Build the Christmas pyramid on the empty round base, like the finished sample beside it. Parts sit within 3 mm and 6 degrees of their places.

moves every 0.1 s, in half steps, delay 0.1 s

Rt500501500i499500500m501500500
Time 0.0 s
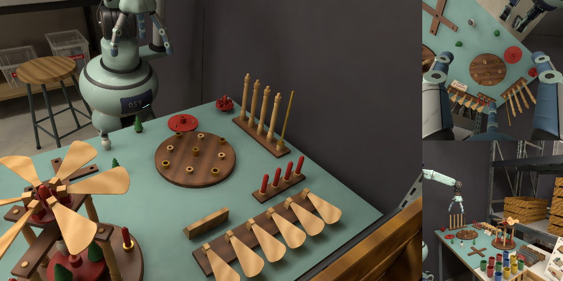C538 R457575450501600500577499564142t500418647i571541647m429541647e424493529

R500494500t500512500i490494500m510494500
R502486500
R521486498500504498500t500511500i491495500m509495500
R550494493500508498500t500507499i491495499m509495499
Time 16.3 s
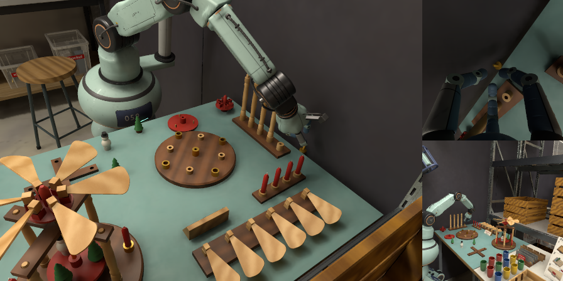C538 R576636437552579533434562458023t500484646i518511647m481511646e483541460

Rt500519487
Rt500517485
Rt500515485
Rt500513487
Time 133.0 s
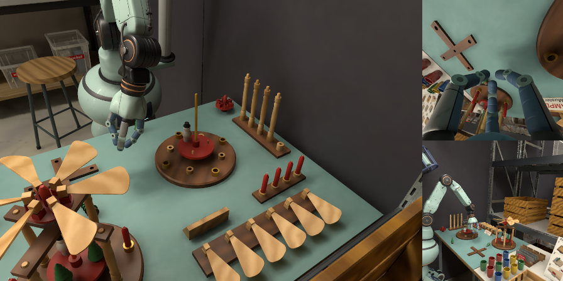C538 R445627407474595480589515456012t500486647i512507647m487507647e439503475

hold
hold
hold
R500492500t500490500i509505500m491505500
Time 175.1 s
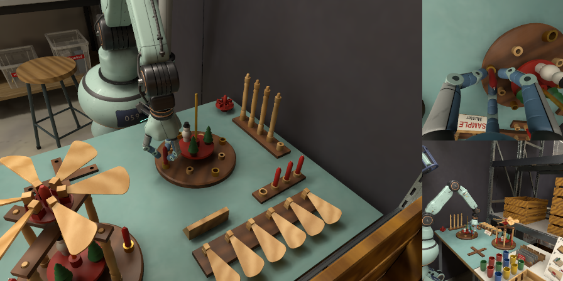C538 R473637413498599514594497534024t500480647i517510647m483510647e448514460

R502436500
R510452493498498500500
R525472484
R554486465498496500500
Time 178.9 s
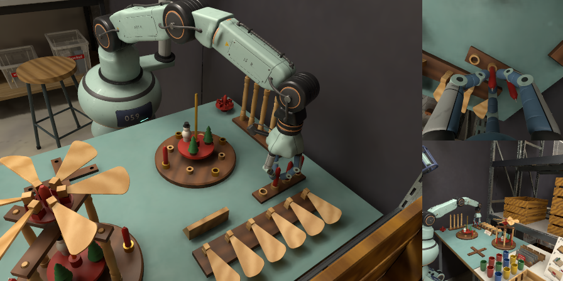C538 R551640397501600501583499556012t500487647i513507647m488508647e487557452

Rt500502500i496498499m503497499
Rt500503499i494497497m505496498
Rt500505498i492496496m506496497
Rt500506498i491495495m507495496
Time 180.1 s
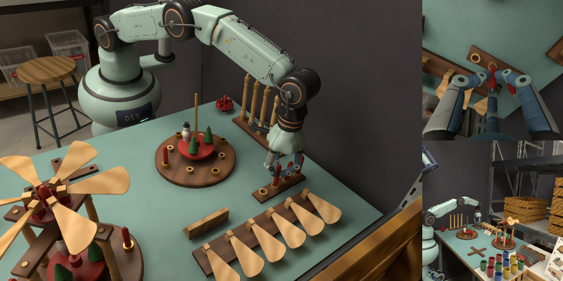C538 R551637397501600501583499556009t500488647i511506646m489506646e486556452

R474472506
R447478511
R415482517
R392484523500498500500
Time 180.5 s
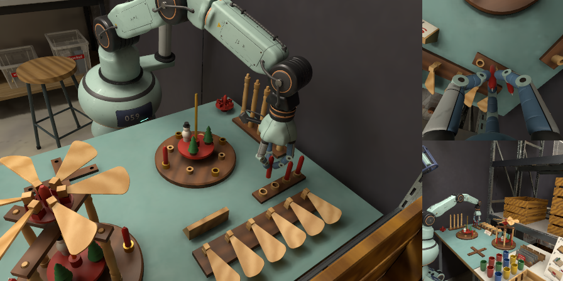C538 R543631399501600500583499556009t500488647i511506646m489506646e482546454

R384488525
R388492523
R407496520
R427500517
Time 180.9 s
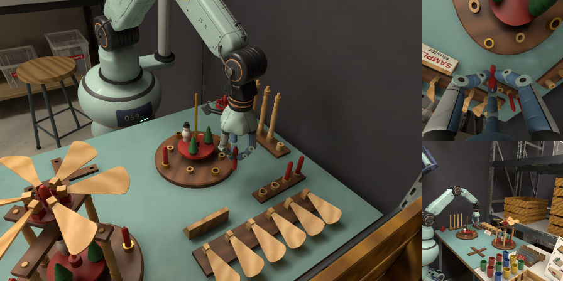C538 R519629404501600500582499557009t500488647i511506646m489506646e467525459

R447504513
R469508508
R486514503
R496516500
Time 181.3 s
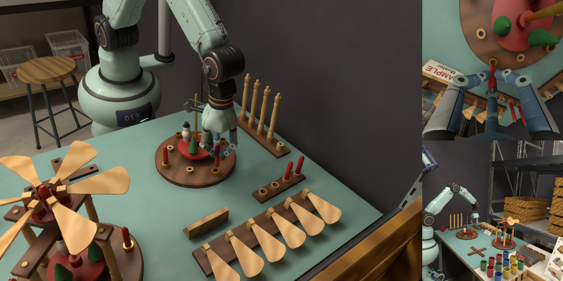C538 R509630406501600500583499556009t500488647i511506646m489506646e461519461

R500514500
hold
hold
R500502500
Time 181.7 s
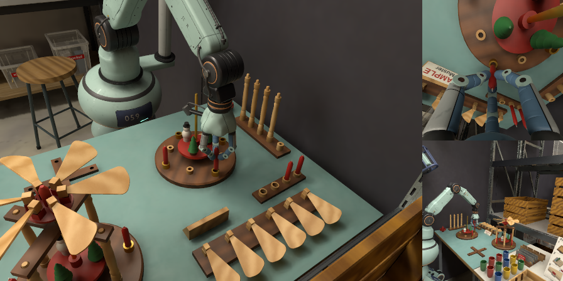C538 R509632406501600500583499556009t500488647i511506646m489506646e462520461

hold
hold
hold
R502502500500500502500
R502506502500500504500
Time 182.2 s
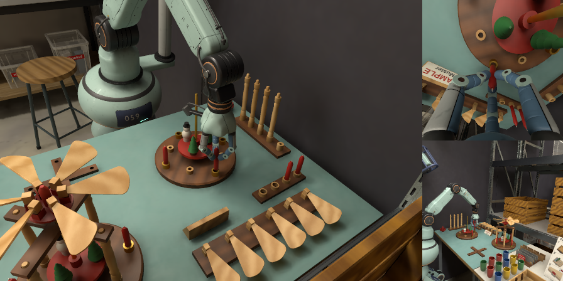C538 R509633406500600500583500556009t500488647i511506646m489506646e462520460

R502510502500500506500
R500510500
R500510500
R500512500
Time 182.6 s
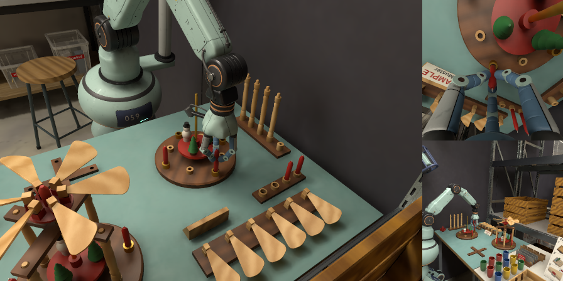C538 R509635406497600500582502557009t500488647i511506646m489506646e463521460

R500512500
R500512500
R500512500
R500512500
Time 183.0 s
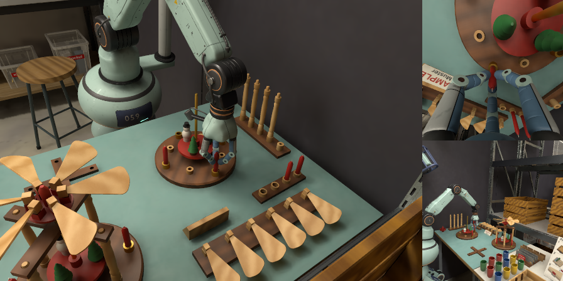C538 R509637407497600500582502557009t500488647i511506646m489506646e464523459

R500510500
R500506500
R500500500t500501500i499500500m502500500
Ri499500501m503500501
Rt500502500i498499501
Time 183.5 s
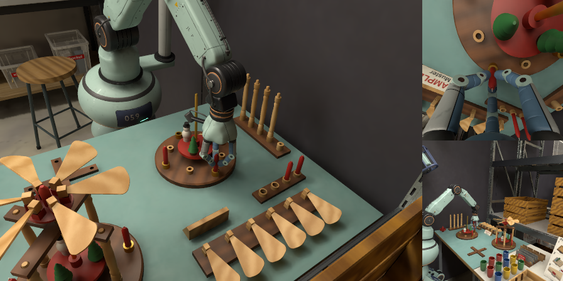C538 R509639407497600500582502557009t500488647i511506646m488506646e465523459

Rt500503500i496498501m506498500
Rt500505499i494497499m507497498
Rt500505498i492496497m508496496
Rt500499499i502501500m498501500
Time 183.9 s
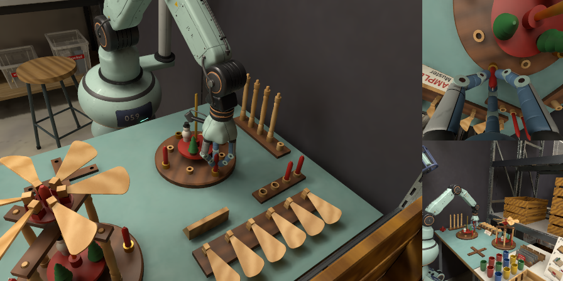C538 R509638406498600500582502557010t500487648i512507649m489507649e464523459

Rt500488498i504502500m493504500
Rt500489497i505503501m490505501
Rt500488497m492504500
Rt500497500i502501499m498501499
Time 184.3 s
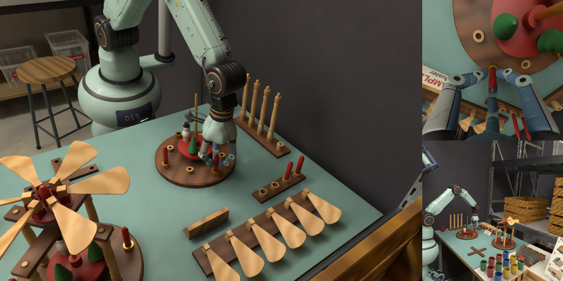C538 R509639407497600500582502557021t500480646i515508649m484509649e465523459

Rt500502502i500500498m502499499
Rt500505502m503498498
Rt500505501
Ri501501499
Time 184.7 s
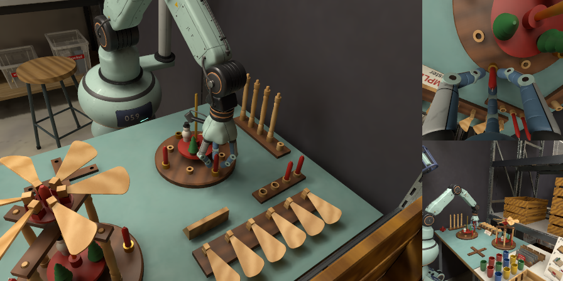C538 R509639407497600500582502557024t500478646i516509648m483510648e465523459

hold
hold
R500484500t500498500i502501500m498501500
R500466500i502501500
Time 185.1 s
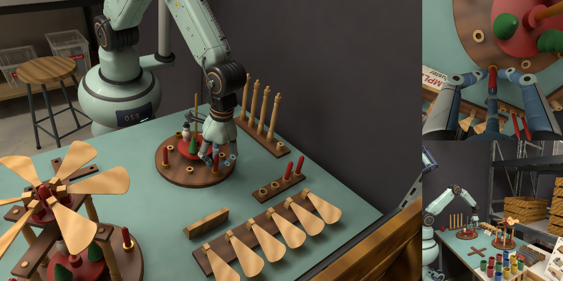C538 R509638407497600500582502557022t500481647i516510647m484509647e465523459

R500444502
R502432502
R514434501
R532450498498500500500
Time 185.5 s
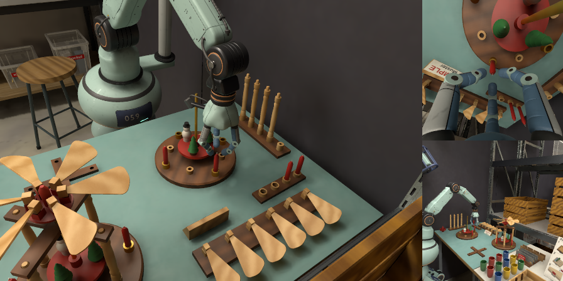C538 R510626407498600500582502557025t500479647i518511647m482510647e462519462

R566470496492500499500
R598484496488500497500
R616498497486500497500
R625506496486500497500
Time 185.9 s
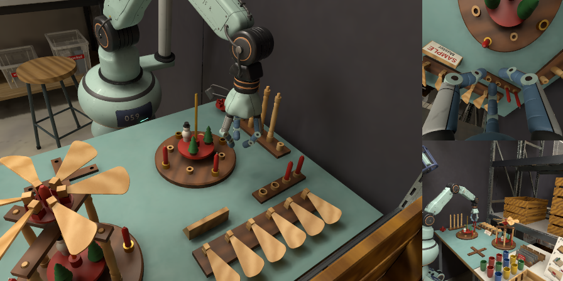C538 R526620406499600494582505556026t500479647i518511647m482510647e466521464

R623510496486500495500
R608512497486500495500
R588512498488500495500
R572512497490500495500
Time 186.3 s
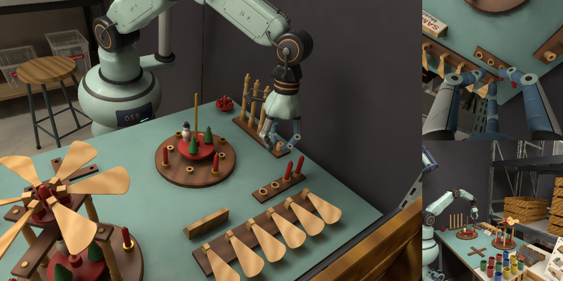C538 R551622405500599484583509556026t500479647i518511647m482510647e481534463

R552512497492500497500
R532514498
R514514499
R504516500
